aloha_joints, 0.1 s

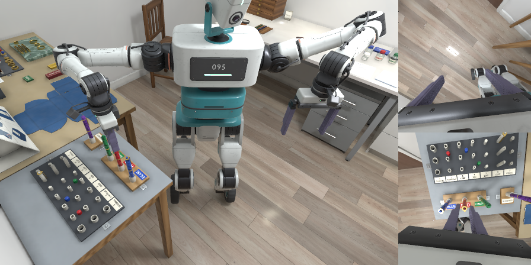R joints 75 89 -64 127 -83 99 -81, 318 -380 163, 0 0 -100, -86 -50 0, 29. L joints -17 120 34 126 121 -84 48, 327 295 242, 0 0 -100, 0 -100 0, 128. Torso joints 346. Base. Camera 919 -120 831, -70 6 -71, 4 100 4
[-0.298, 2.086, 0.593, 2.206, 2.109, -1.469, 0.837, 1.00, 1.304, 1.556, -1.109, 2.223, -1.453, 1.724, -1.422, 0.23, 0.346, 0.000, 0.000, 0.000]

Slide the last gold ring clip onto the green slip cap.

[-0.298, 2.086, 0.593, 2.206, 2.109, -1.469, 0.837, 1.00, 1.326, 1.554, -1.084, 2.204, -1.428, 1.763, -1.435, 0.23, 0.346, 0.000, 0.000, 0.000]
